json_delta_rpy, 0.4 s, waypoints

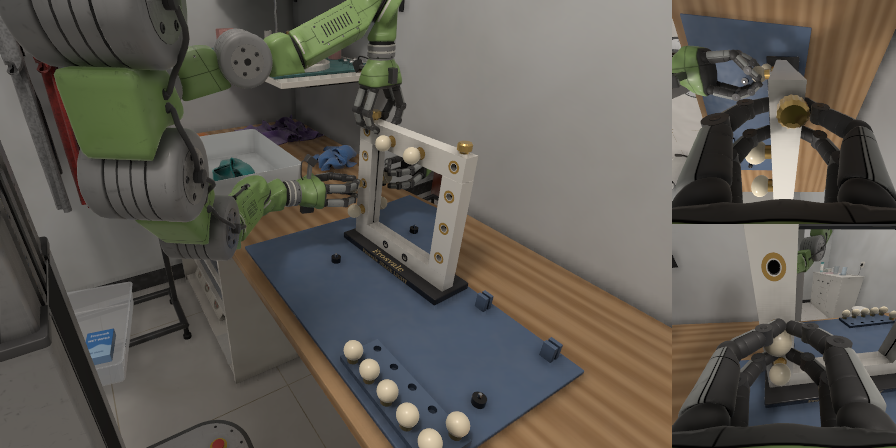R 567 134 957, 99 -5 -11, -5 -100 1, 0, tips 22 -5 144, 18 9 146, -18 9 146, -18 -13 148. L 624 119 1108, 4 0 -100, 100 5 4, 26, tips 19 23 144, 18 -19 143, -18 -19 143, -18 23 144. Base. Camera 40 -646 1391, 46 74 -50, 86 -52 2

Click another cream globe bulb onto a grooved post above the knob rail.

{"right": {"position": {"x": 3.1, "y": 1.1, "z": -4.1}, "rotation": {"roll": 0.0, "pitch": 0.1, "yaw": -0.1}, "grip": 0.01, "thumb": {"thumb_x": -3.7, "thumb_y": -4.2, "thumb_z": 1.6}, "index": {"index_x": 0.0, "index_y": -1.5, "index_z": -0.9}, "middle": {"middle_x": 0.0, "middle_y": -0.3, "middle_z": -0.1}, "ring": {"ring_x": 0.0, "ring_y": 5.6, "ring_z": -2.1}}, "left": {"position": {"x": -0.7, "y": 0.8, "z": -15.3}, "rotation": {"roll": 0.1, "pitch": 0.8, "yaw": 0.1}, "grip": 0.09, "thumb": {"thumb_x": -0.3, "thumb_y": -39.5, "thumb_z": -22.9}, "index": {"index_x": 0.0, "index_y": 47.4, "index_z": -32.9}, "middle": {"middle_x": 0.0, "middle_y": 46.8, "middle_z": -32.7}, "ring": {"ring_x": 0.0, "ring_y": -51.3, "ring_z": -35.3}}, "base": {"forward": -0.1, "left": -0.1, "turn_left": 0.0}}
